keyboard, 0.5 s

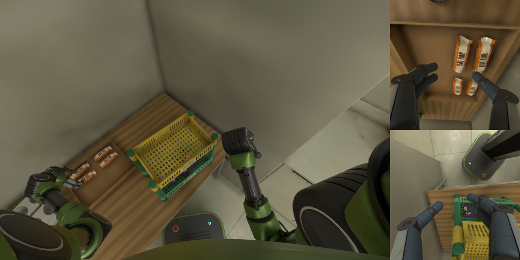R 176 703 294, 1 100 0, -67 0 -74, 44, tips 0 -31 146, 12 30 146, -12 30 147. L -616 919 251, 19 97 18, -71 0 71, 64, tips 0 42 146, 12 -40 147, -12 -40 147. Base. Camera 1021, 0 86 51, 100 0 0

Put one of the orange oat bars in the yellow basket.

L> d11 f48 w1 e2 z15 thumb 0 7 1 index 0 -8 0 middle 0 -8 0
